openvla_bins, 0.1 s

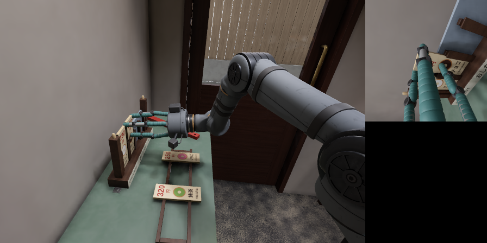R -181 13 686, -99 3 13, 13 4 99, 65. Camera 515, 5 -88 -48

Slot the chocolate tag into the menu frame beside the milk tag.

128 128 128 128 128 128 110
